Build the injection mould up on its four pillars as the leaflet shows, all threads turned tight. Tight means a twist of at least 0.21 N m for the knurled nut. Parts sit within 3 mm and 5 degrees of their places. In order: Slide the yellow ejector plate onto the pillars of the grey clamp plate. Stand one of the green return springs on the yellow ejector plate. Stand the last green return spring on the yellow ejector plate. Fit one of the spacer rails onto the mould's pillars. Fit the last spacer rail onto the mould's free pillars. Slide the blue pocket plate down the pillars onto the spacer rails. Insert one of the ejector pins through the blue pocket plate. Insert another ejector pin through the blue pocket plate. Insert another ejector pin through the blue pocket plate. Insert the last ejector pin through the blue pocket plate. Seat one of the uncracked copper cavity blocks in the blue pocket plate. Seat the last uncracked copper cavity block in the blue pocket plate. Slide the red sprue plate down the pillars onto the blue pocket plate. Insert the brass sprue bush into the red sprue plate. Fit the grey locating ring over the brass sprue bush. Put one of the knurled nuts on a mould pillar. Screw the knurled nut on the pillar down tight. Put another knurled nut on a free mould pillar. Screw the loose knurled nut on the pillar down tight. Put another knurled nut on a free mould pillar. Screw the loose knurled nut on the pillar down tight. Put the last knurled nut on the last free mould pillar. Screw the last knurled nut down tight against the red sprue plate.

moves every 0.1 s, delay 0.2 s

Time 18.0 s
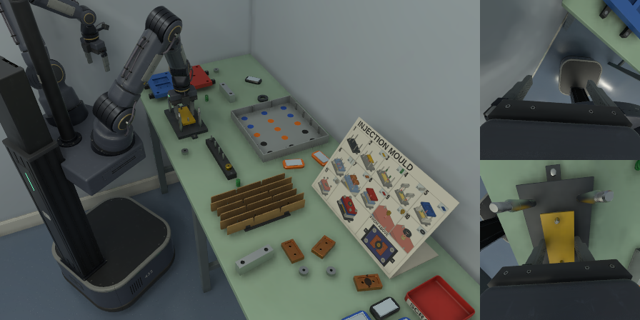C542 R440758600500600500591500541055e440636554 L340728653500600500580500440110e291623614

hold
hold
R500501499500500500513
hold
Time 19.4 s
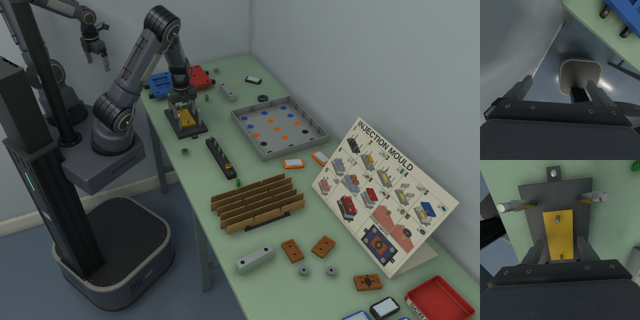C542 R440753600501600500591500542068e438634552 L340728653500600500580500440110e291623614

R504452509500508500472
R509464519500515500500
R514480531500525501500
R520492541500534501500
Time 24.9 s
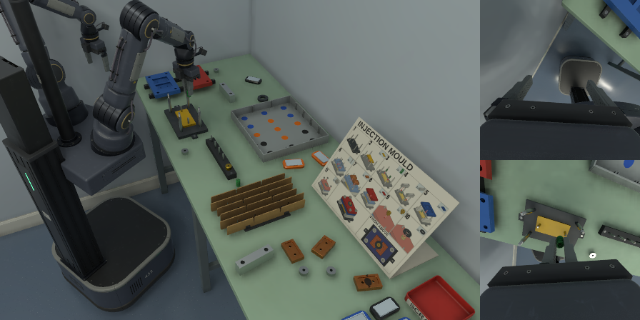C542 R446728596500600501573500432014e425624535 L340728653500600500580500440110e291622614

R499529497
R499522498
R500511499
R500503499
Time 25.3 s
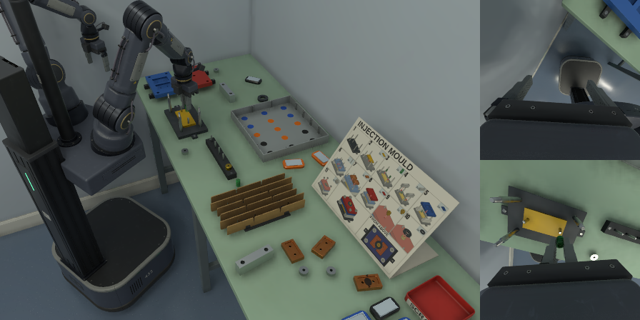C542 R444741590500600500573500432014e428625538 L340728654500600500580500440110e291623614

hold
hold
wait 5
R499505500
R500510500
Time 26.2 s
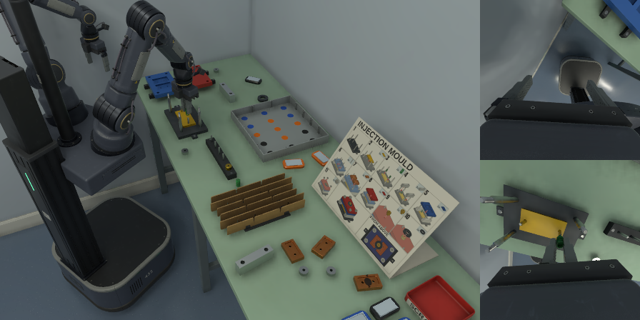C542 R445744590500600500573500432014e429626540 L340728653500600500580500440110e291622614

R500513500
R500511499
R499507499
hold
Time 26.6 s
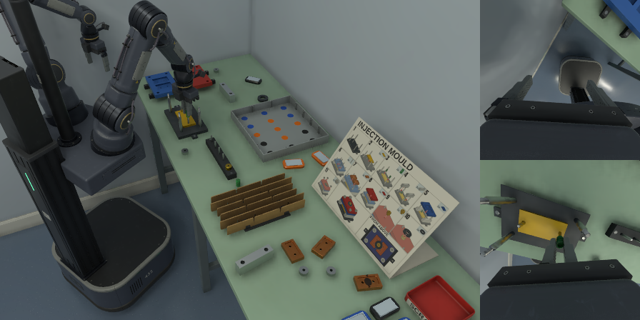C542 R445747590500600500573500432014e430627543 L340728653500600500580500440110e291622614

hold
hold
R500505499
R500511499
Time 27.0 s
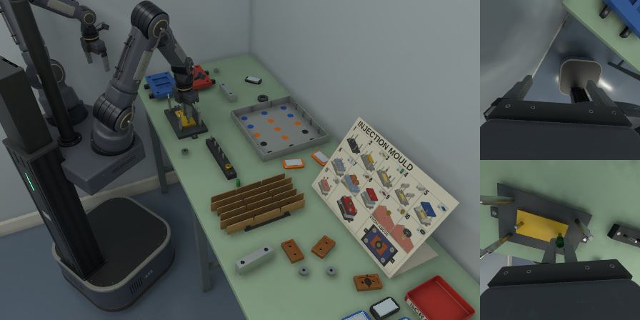C542 R444749590500600500573500432014e431628545 L340728653500600500580500440110e291622614

R500513499
R499512500
R499507500
hold
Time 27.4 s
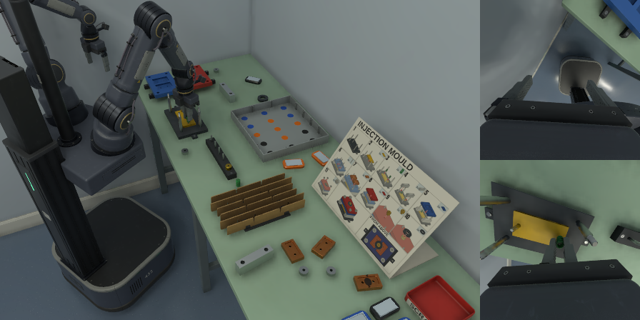C542 R445754590500600500573500432014e433629548 L340728653500600500580500440110e291622614

hold
hold
hold
R500500500
hold
hold
R500500500501500500514
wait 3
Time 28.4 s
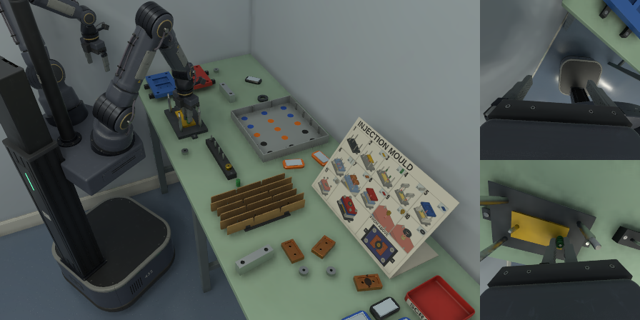C542 R445755590500600500573500432014e433630549 L340728653500600500580500440110e291622614

hold
hold
R499495499
R499486499
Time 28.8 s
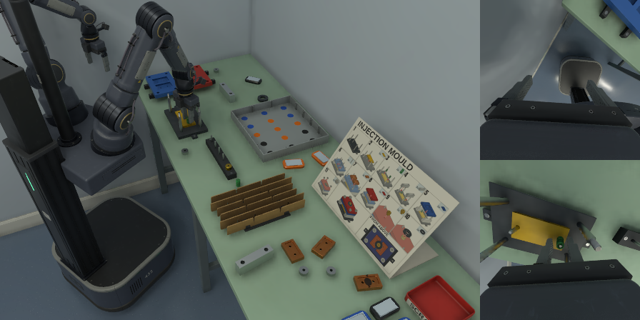C542 R445755590500600500573500432028e434630549 L340728654500600500580500440110e291623614

R499473499
R500462499
R502455496500502500500
R506455490499505500500
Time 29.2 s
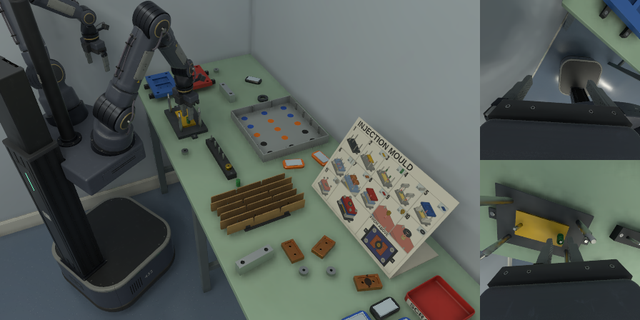C542 R444749590500600501573500432028e431628545 L340728653500600500580500440110e291622614

R511464482499509500512
R515479475500512500500
R519491469500516500500
R521498465500518500500
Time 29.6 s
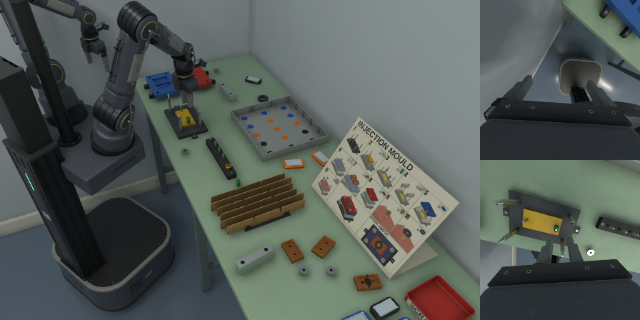C542 R447732587500600500569500427028e424623531 L340728653500600500580500440110e291622614

R524501460500521500500
R529503453500524500500
R533505447500527500500
R534508446499528500500
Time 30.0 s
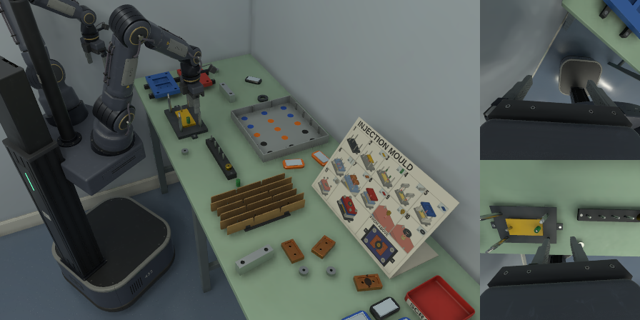C542 R456730572500600501548500412040e421622522 L340728653500600500580500440110e291623614

R535509445499529500500
R535510444500530500500
R534509444500529499500
R534509444499529499500
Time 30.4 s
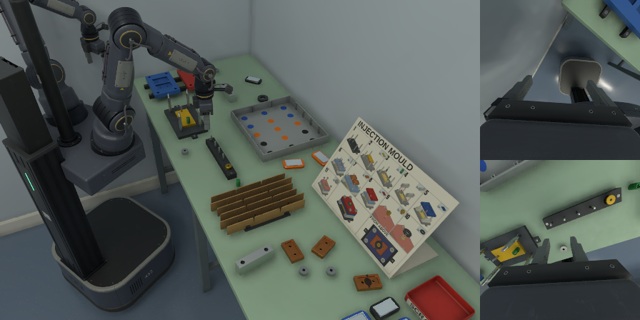C542 R470733550500600500509500400040e421623519 L340728653500600500580500440110e291623614

R534509445499529500500
R535510445500529500500
R532509449500526499500
R527508456500522499500
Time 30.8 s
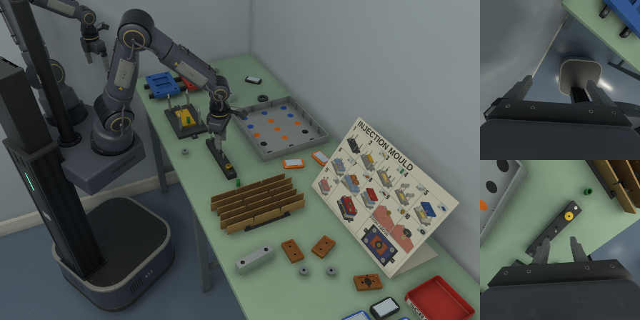C542 R484737527500600500467500405040e427625521 L340728653500600500580500440110e291623614

R521507465500518500500
R514508476499513500500
R509510485499508499500
R504511493500504499500
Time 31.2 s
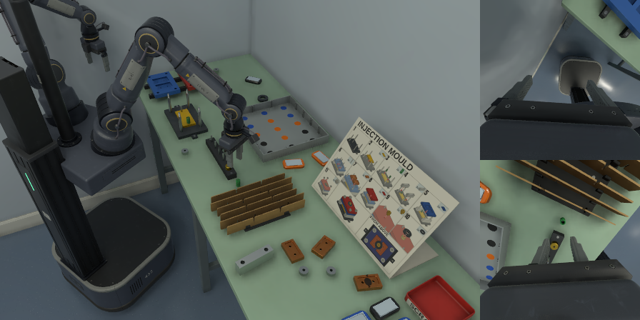C542 R496741508499600501438500421040e439631523 L340728653500600500580500440110e291623614

R501509497
R499506499
R499503500
R499501500
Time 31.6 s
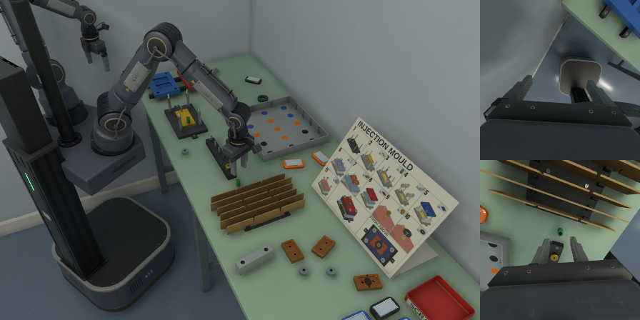C542 R498746504500600500432500427040e443635523 L340728653500600500580500440110e291623614

hold
hold
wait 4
R498508500
R497517501
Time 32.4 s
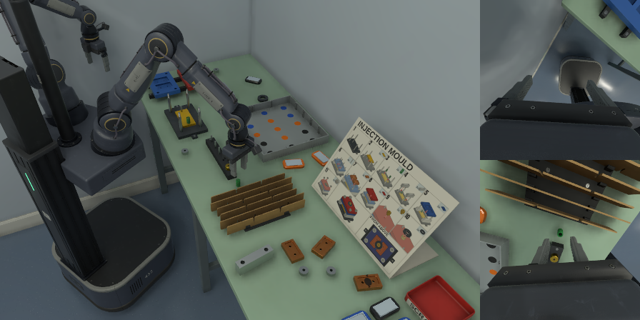C542 R498747504500600500432500427040e444635523 L340728653500600500580500440110e291623614

R497524501
R498526500
R499523500
R499518500
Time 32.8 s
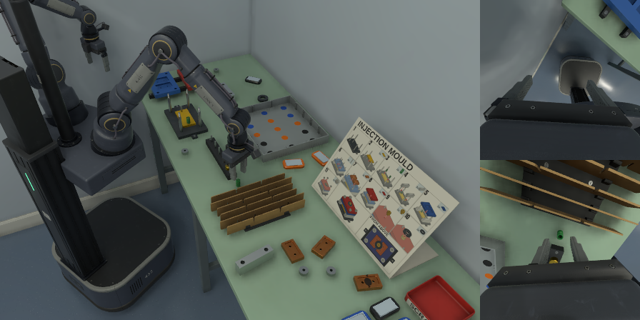C542 R498753504500600500432500427040e447638524 L340728653500600500580500440110e291623614

R499510499
hold
hold
R499499500500500500460
